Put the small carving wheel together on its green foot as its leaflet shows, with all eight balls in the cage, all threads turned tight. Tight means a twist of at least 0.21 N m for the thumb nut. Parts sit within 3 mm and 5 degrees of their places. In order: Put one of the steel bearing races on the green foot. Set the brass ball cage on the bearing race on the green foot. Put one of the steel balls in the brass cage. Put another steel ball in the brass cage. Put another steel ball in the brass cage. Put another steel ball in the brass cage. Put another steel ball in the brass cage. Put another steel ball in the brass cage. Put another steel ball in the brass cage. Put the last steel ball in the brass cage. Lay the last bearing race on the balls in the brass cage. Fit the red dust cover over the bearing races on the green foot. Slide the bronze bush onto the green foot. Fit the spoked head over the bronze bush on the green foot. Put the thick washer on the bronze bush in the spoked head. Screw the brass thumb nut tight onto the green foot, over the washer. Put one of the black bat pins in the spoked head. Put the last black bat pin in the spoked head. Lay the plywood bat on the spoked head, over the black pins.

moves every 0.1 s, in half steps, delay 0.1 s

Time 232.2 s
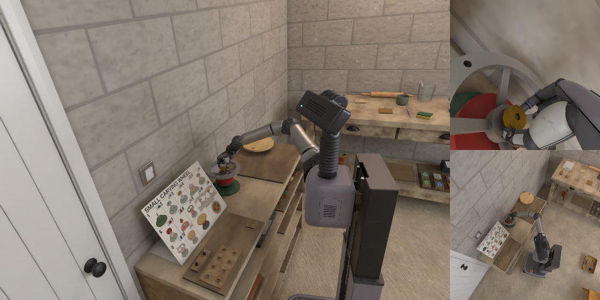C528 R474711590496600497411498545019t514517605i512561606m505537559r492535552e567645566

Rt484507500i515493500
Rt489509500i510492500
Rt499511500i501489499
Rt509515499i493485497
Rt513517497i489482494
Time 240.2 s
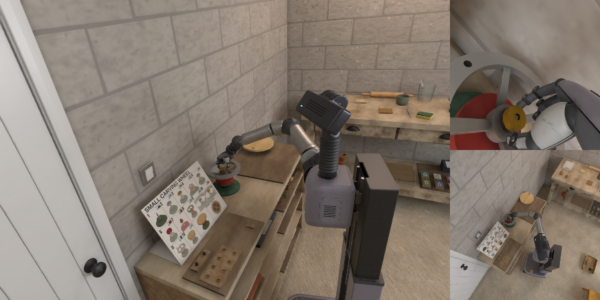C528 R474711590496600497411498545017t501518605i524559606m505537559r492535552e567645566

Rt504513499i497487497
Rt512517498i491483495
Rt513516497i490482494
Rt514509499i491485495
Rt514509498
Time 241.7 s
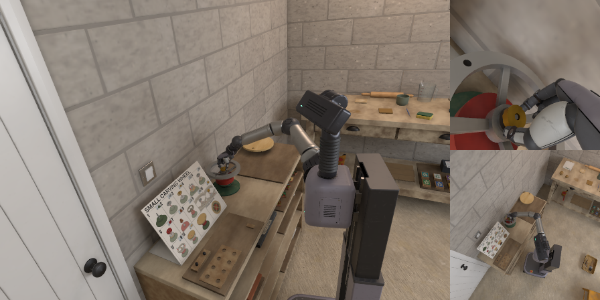C528 R474711591496600497411498545016t514519605i513559606m505537559r492535552e567645566

R501498497t492498500i506501500
Rt486503500i513497500
Rt484507500i515493500
Rt489509499i510492499
Rt499511499i501489498
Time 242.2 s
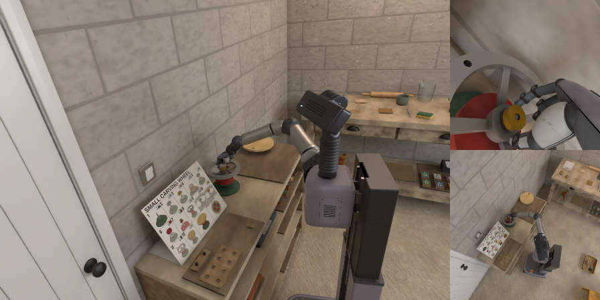C528 R474711590496600497411498545016t501519605i525559606m505537559r492535552e567645566

Rt509515498i493485496
Rt514516497i490481494
Rt515510499i491485495
Ri491485495
Rt514510498i490485494
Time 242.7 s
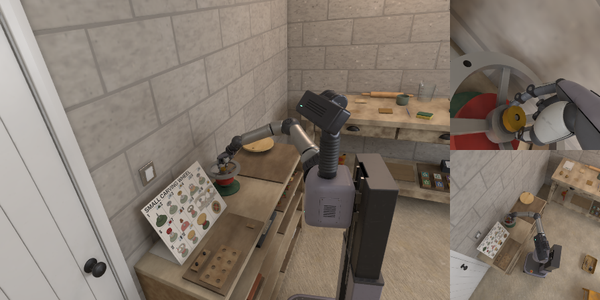C528 R474711591496600497411498545005t501527604i527553606m505537559r492535552e567645566

Rt514512496
Rt514513495i491483493
Rt514515495
Rt514517494i494482493
Ri496481493
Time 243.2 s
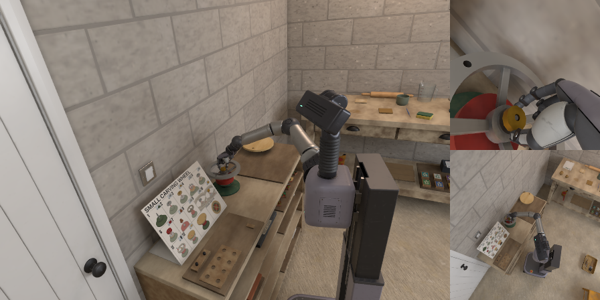C528 R474711591496600497411498545012t506522604i519556606m505537559r492535552e567645566

hold
Rt503498500i496501500
Rt501495500i499504500
hold
Rt496497499i504502499
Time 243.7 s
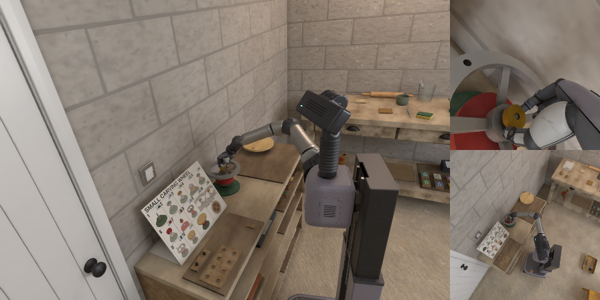C528 R474711591496600497411498545017t513519605i512559606m505537559r492535552e567645566

Rt489501500i511499500
Rt484505500i515495500
Rt486508500i513492500
Rt495510500i505491499
Rt506514499i496487497
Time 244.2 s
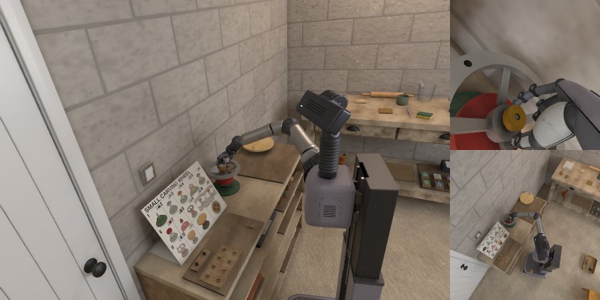C528 R474711590496600497411498545012t497522605i529556606m505537559r492535552e567645566

Rt512517498i490482495
Rt515510499
Rt514509499
Rt514509498i491484494
Rt514511497i491483493
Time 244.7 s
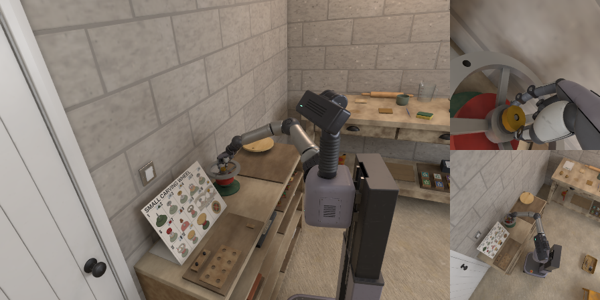C528 R474711591496600497411498545005t501527605i527554606m505537559r492535552e567645566

Rt513512496i491483493
Rt513514495
Rt513516494i493482493
Rt512517494
Rt511518493
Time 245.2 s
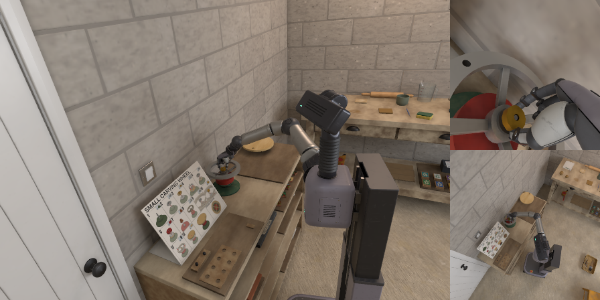C528 R474711591496600497411498545012t507523605i518557606m505537559r492535552e567645566

Rt504499500i498500500
Rt502496500i499503500
Rt501495500i499504500
R500498496t499496499i502503499
Rt491499500i508500500
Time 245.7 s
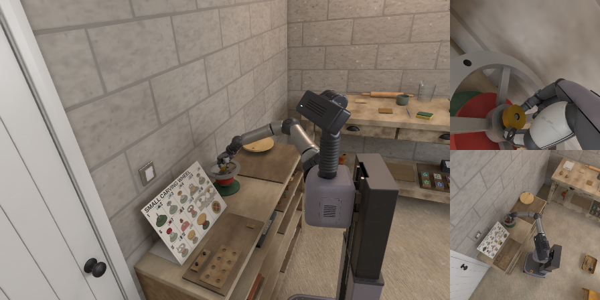C528 R474711590496600497411498545018t513518605i512560606m505537559r492535552e567645566

Rt485503500i514496500
Rt484507500i514492500
Rt491509500i508492500
Rt502512499i500489498
Rt511516498i492483495
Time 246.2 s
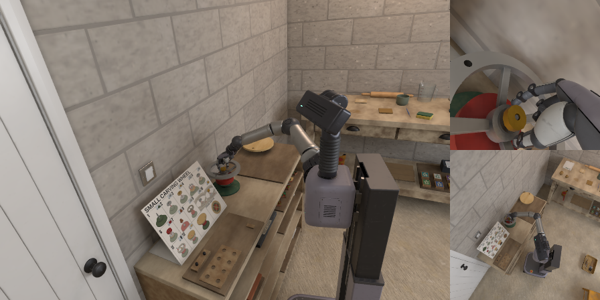C528 R474711590496600497411498545010t496523605i529555606m505537559r492535552e567645566

Rt514517497i490480493
Rt514509499i490484495
Rt514509499
Rt514510498i489484494
Rt513512496
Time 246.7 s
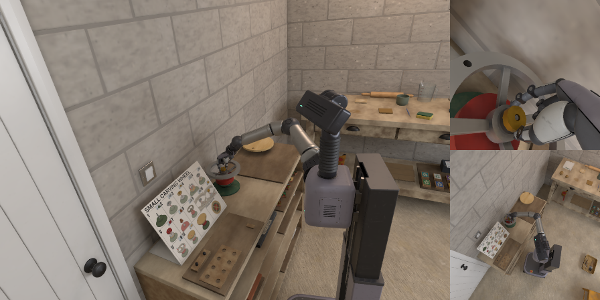C528 R474711590496600497411498545007t502527605i526555606m505537559r492535552e567645566

Rt513514495
Rt513516494i494482493
Rt512517494i494481493
hold
Rt508519493
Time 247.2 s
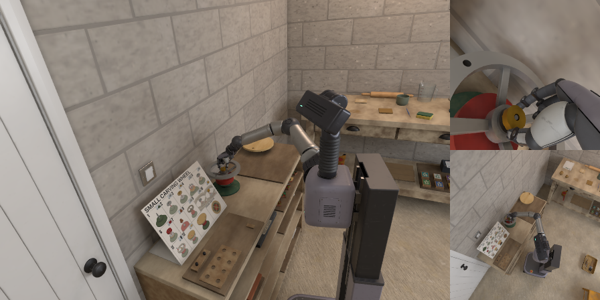C528 R474711591496600497411498545013t512521605i515557606m505537559r492535552e567645566

Rt501498499i498501499
Rt500495499i499504499
Rt499495500
Rt493497500i505502500
Rt487502500i512498500
